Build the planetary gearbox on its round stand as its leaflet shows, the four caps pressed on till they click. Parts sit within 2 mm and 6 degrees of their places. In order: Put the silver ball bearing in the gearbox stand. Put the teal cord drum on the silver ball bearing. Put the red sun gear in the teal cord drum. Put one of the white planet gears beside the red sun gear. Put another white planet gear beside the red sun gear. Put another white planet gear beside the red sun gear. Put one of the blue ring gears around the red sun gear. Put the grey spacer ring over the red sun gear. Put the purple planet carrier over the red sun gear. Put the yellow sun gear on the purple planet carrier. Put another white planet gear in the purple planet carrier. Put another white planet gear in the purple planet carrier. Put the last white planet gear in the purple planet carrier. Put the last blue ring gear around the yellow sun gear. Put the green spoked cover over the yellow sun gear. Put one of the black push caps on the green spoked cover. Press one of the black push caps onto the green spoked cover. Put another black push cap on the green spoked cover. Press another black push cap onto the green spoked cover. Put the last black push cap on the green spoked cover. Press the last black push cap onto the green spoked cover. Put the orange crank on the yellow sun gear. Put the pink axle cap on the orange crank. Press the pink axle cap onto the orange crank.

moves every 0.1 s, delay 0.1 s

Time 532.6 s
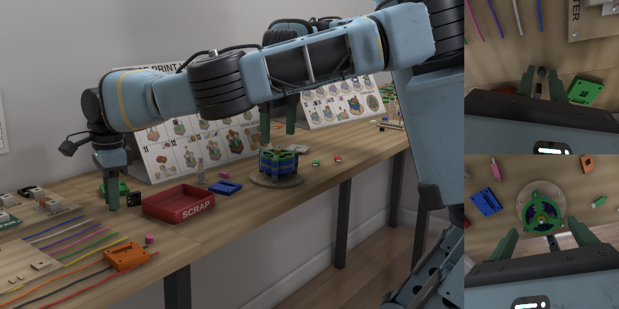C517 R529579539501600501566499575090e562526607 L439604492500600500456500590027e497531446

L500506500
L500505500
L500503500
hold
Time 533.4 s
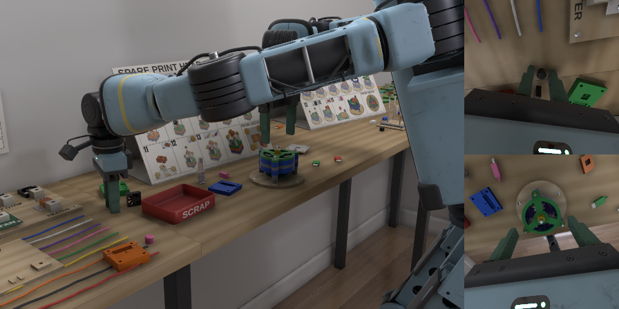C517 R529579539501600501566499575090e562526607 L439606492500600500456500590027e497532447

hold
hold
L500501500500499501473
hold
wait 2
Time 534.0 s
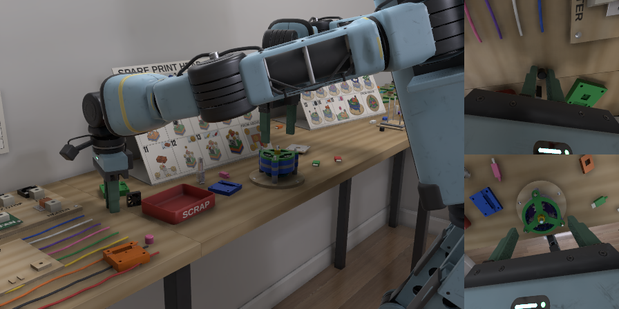C517 R529579539501600501566499575090e562526607 L439606492499600500455500589016e497532446

hold
hold
R505492515500502500500 L500489500
R511483532500503500500 L502476501
R517476546500504500500 L511466507
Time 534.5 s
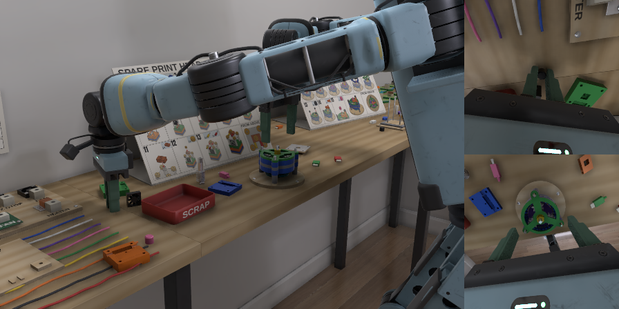C517 R530578541501600501567499574090e563525609 L439605492500600500455500589015e497531445

R520474553500505500500 L523467515
R520472555500506500500 L535471523
R520471556500506500500 L544477529
R520471556500505500500 L549479532
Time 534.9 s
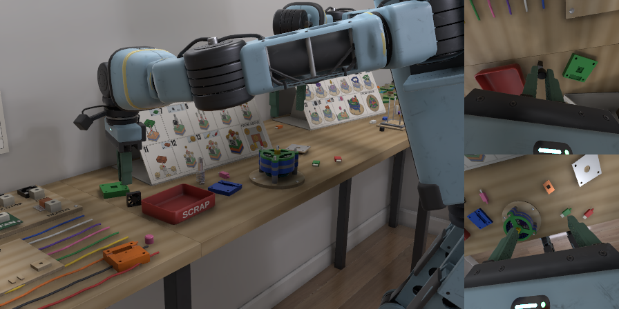C517 R538567562500600501573499569090e578519626 L448591498499600500455499589015e496525439

R521472556500505500500 L550479532500501499500
R520472556500506500500 L550480533
R520471556500506499500e551484520 L549480533
R520471556500505499500e550484515 L549480533
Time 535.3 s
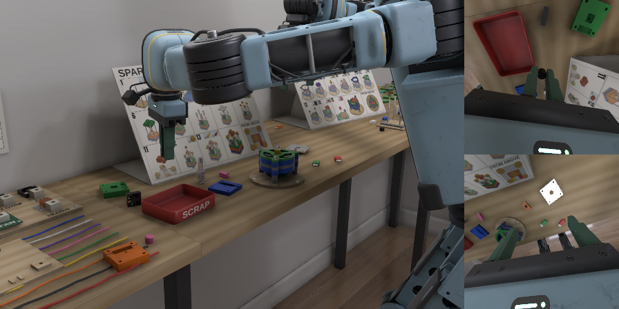C517 R547555586500600500578500563090e600512640 L469582512499600500456499590015e496523439

R520472555501505500500 L549480533
R520472555501506500500 L550480533
R519473554500506500500 L550482532
R517476548500505500500 L550488533
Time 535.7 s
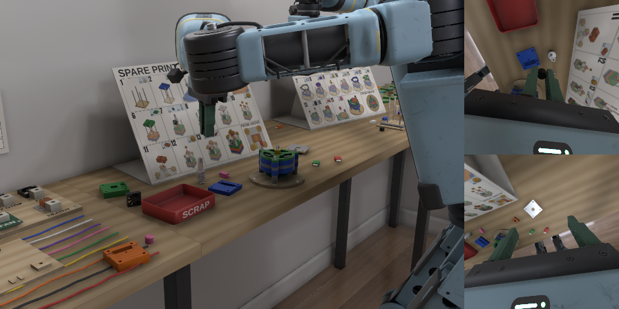C517 R556542610500600500583500556090e621507645 L490573526499600500456500590015e495521449

R513481538501504500500 L550498533
R507489521 L546514530
L540526526500501500500
L528529519
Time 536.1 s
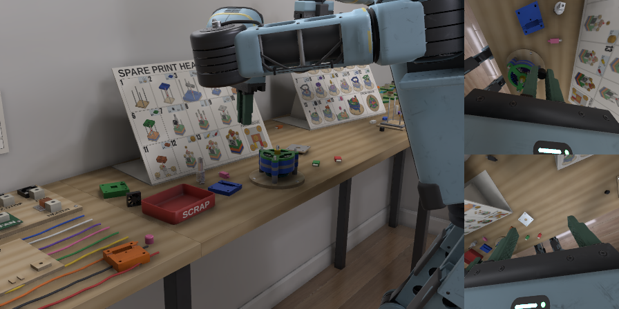C517 R562534626500600500586500551090e631505645 L512572540500600500456500590015e497522464

L517525512
R500500500 L508515506
hold
hold
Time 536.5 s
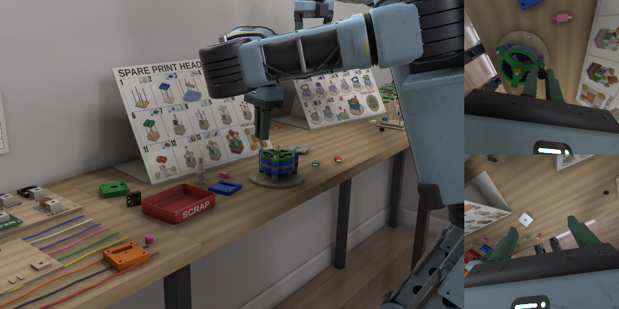C517 R562534626500600500586500551090e631505645 L521582546500600500457500590015e500528471

hold
L499508499
L499514498
L499511498
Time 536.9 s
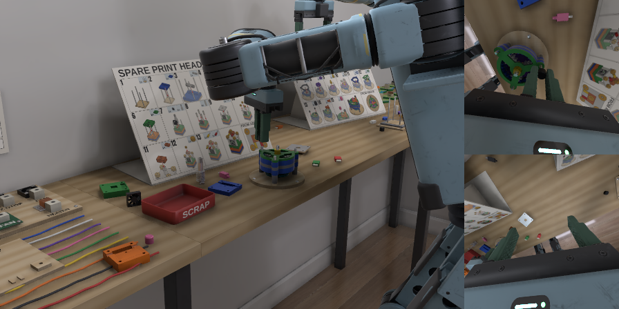C517 R562534626500600500586500551090e631505645 L520585545500600500457500590015e500528471

hold
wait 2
L501501500
L501504501500500499500
L500506501
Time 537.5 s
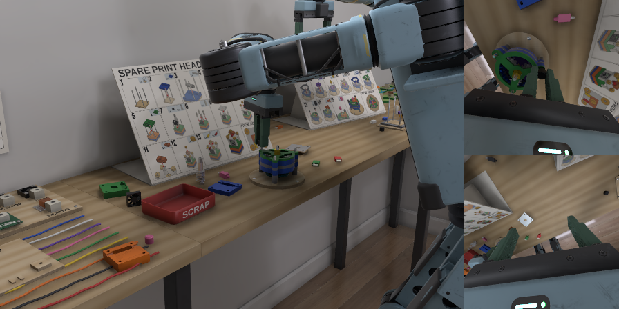C517 R562534626500600500586500551090e631505645 L520586545500600500457500590015e500530471

L500506500
L500505500
L500503500
hold
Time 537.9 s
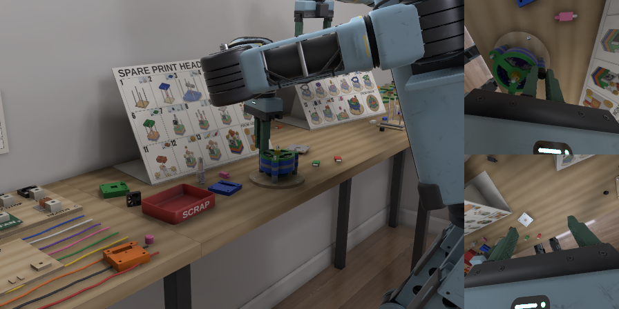C517 R562534626500600500586500551090e631505645 L521589545500600500457500590015e501531471

hold
L500501500500500500510
L500500500500500500508
hold
hold
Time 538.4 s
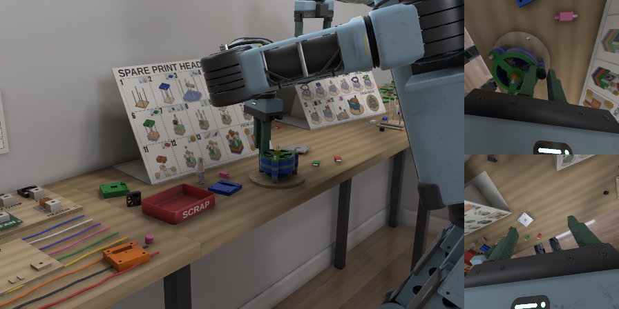C517 R562534626500600500586500551090e631505645 L521589545500600500457500590023e501531471

L500496500
L500488500
L500487500
L500493501
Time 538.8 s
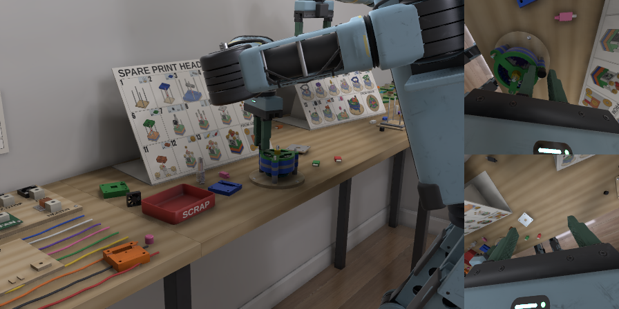C517 R562534626500600500586500551090e631505645 L521587545500600500457500590023e501530471

hold
L500500500
hold
L500500500500500500477
hold
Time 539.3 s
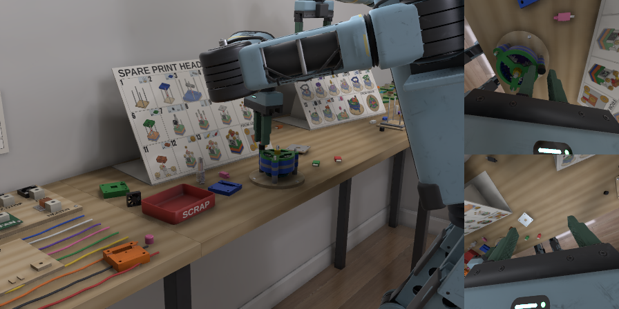C517 R562534626500600500586500551090e631505645 L521585545500600500457500590023e500529471

hold
hold
L500502500
L500504500
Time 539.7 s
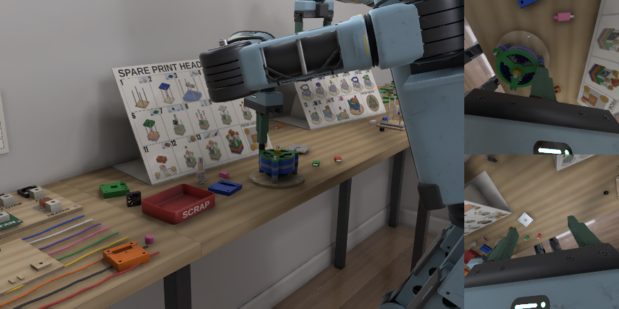C517 R562534626500600500586500551090e631505645 L521585546500600500457500590000e500529471

L500506500
L500507500
L500510500
L500513500
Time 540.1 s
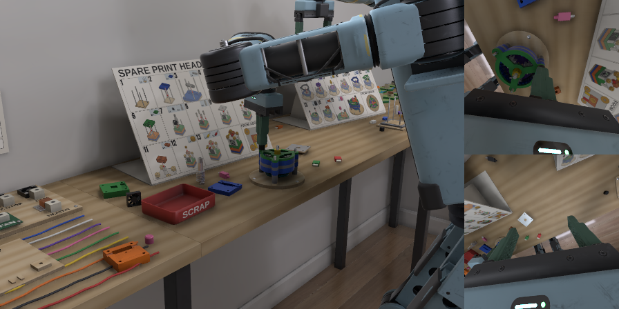C517 R562534626500600500586500551090e631505645 L521586545500600500457500590000e501530471

L500515500
L500518500
L500519500
L500520500
hold
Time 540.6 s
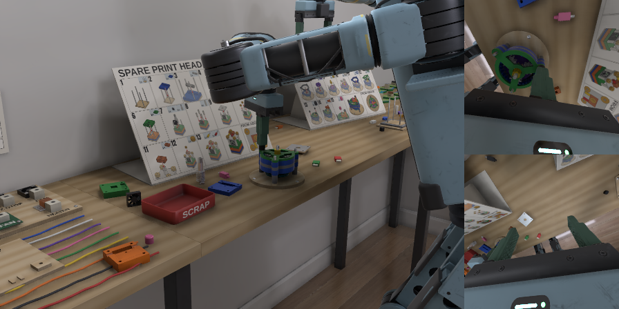C517 R562534626500600500586500551090e631505645 L521586545500600501457499590000e501530471

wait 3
L500511499
L500503499
L500496499
L500489499
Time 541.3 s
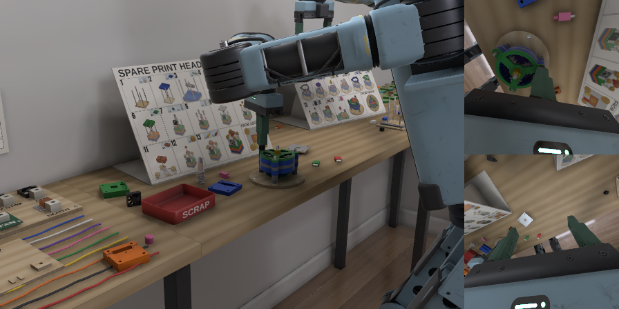C517 R562534626500600500586500551090e631506645 L521586545500600500457500590000e500530471

L500483500
L500485501
L500492501
hold
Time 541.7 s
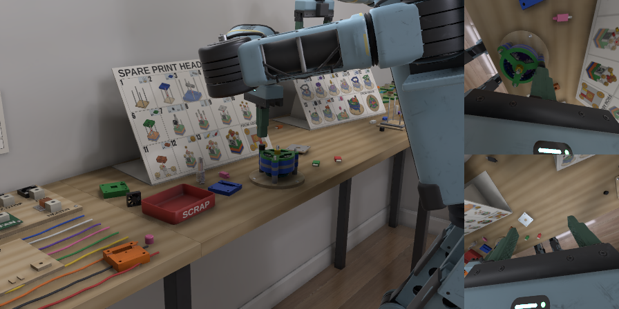C517 R562533626500600500586500551090e631505645 L520580545500600500457500590000e500527471

hold
hold
R513513505499507500494
R527526511499515500484
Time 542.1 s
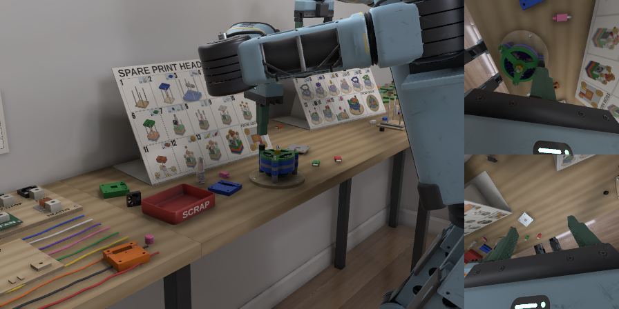C517 R562534626500600500586500550090e631505645 L520579545500600500457500590000e500527471

R539536516500521500500
R546541518500525500490
R548544518500526500500 L501500500
R548544518500526500490
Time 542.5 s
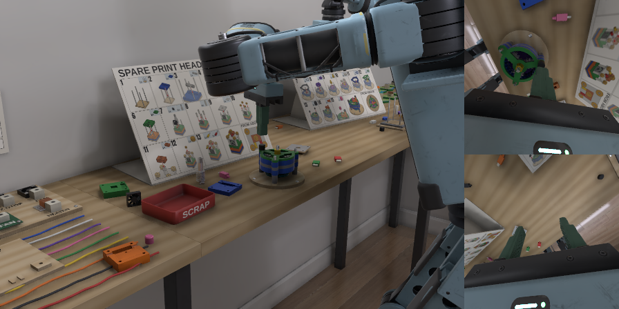C517 R580550633500600500598500519064e652508642 L520580545500600500457500590000e500527471

R548544518499526500500e551497477
R549543519499527500490
R548543519500527500500
R548544519500526500490
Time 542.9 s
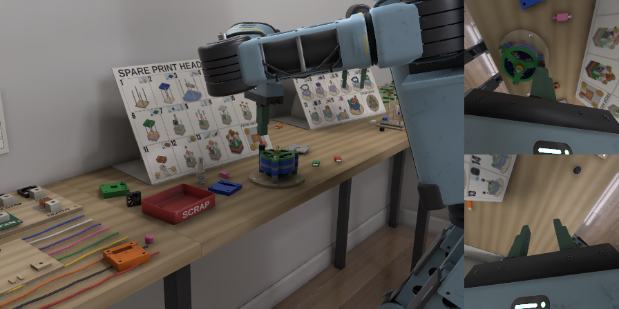C517 R601569641500600500598500479043e674506633 L521579545500600500457500590000e500527471

R548544519500526500500
R547542518500526500494e520495482
R541536516500522500500e514498487
R532529512500517500500e508499492
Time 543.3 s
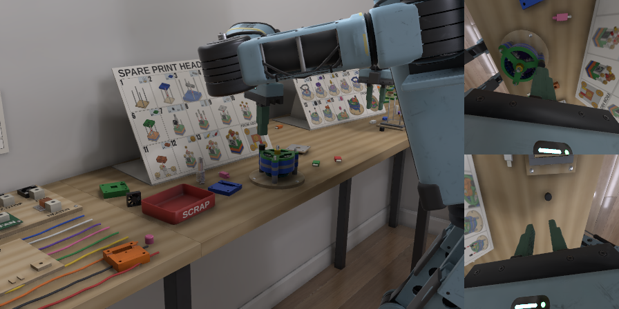C517 R621588649500600500583500444027e686503623 L521580545500600500457500590000e500527471

R518516507500510499500e505499496
R506505502
hold
hold
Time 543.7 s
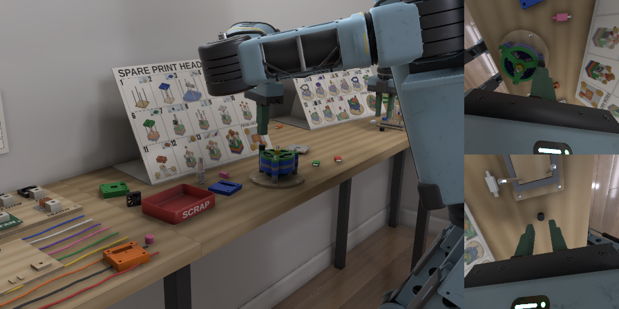C517 R628593651500600500575500434027e689502621 L521579545500600500457500590000e500527471

R500511501
R500522502
R500525502
R500522501
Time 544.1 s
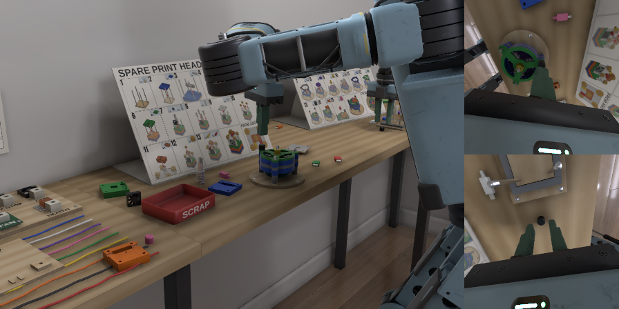C517 R628599652501600500575499434027e687503623 L521580545500600500457500590000e500527471

R500517500
R500512500
hold
hold
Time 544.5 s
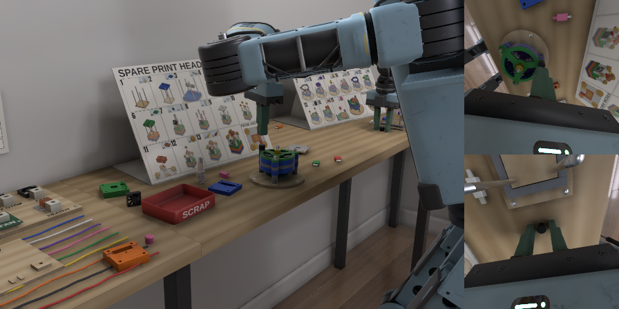C517 R628605652501600500575499434027e683504626 L521579545500600500457500590000e500527471

R500504500500500501473
hold
hold
hold
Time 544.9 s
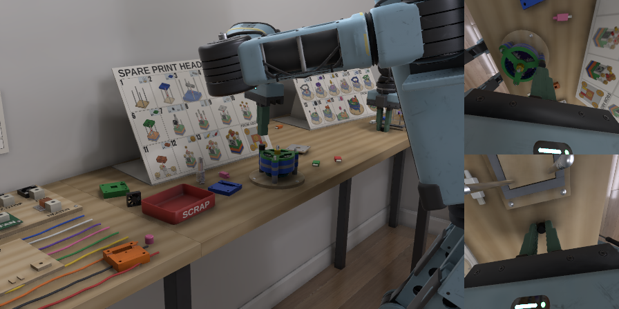C517 R629605651501600500575499434015e684504626 L521579545500600500457500590000e500527471

hold
hold
R498490502e507501494 L493492486500501500500
R498476502 L486483469500503500500
R498461498500498500500 L481476455500504500500
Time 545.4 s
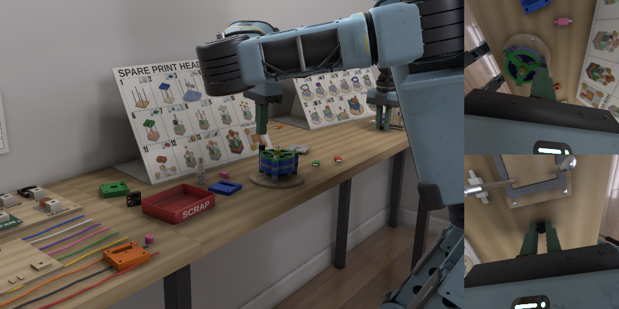C517 R628602652500600500575500434015e684504625 L519577541500600500458500591000e499526469

R497452494500497499500 L479473447500505499500
R494445491500495500500e514493485 L477472444500505499500
R492441489500492500500e513496486 L477471445499505500500
R491438488500491500500e509496489 L478471445499505500500
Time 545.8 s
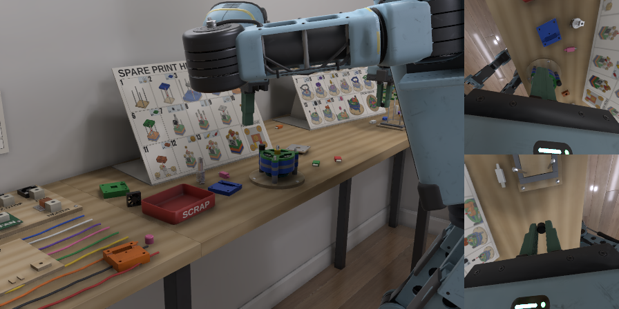C517 R626581649500600500579501439015e691501619 L509566519501600501464499593000e495520446

R491438488500491499500e505497494 L478471445499505500500
R490438487499491499500e500500500 L477472445499505500500
R489438485499491500500 L476470445500505500500
R484442479499490500500 L477472445500505500500
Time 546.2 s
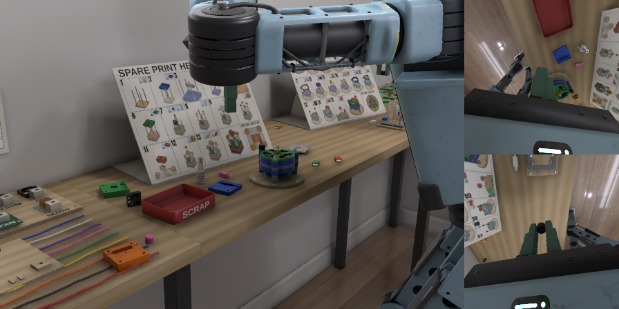C517 R622554644500600500587500450015e693500616 L499553495500600500472500596000e498513422

R478448472500489499500 L478471445499505500500
R471460464500489499500e476496524 L478472445499505500500
R465472457499490500500 L478472447499505500500
R462485451499490500500 L481476453500505500500
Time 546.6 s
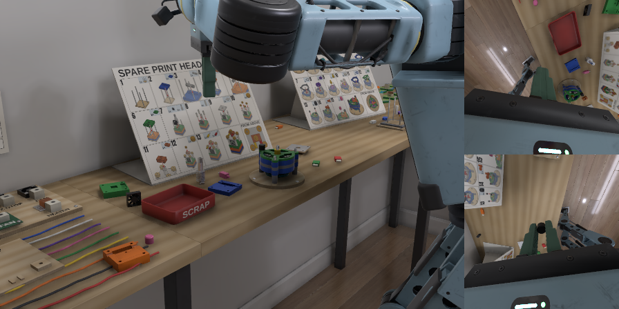C517 R611534631500600501593500464015e687499622 L490540471500600500479500598000e507508402

R461495449499490500500 L484481463500504500500
R461500449499491500500 L491489480
R461500450499492500500 L497497494
R460500451499492499500e407516526
